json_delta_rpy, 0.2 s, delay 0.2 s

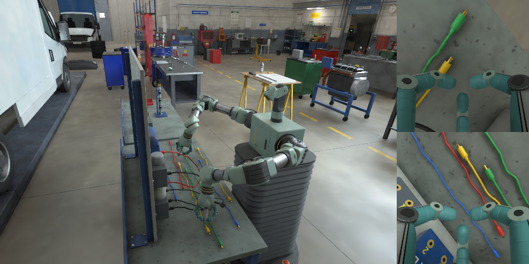R 512 -308 163, 26 -22 -94, -36 88 -31, 22, tips 0 -19 133, 17 9 132, -17 9 133. L 516 238 78, 15 28 -95, 33 89 32, 22, tips 0 19 132, 17 -10 132, -16 -10 132. Base. Camera 821 1081 973, -27 -87 -42, -96 29 1

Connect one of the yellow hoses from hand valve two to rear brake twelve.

{"right": {"position": {"x": -4.1, "y": -27.9, "z": -31.8}, "rotation": {"roll": 0.7, "pitch": 1.7, "yaw": -5.2}}, "left": {"position": {"x": -4.2, "y": -12.7, "z": -7.8}, "rotation": {"roll": -0.8, "pitch": 1.7, "yaw": 6.0}}}
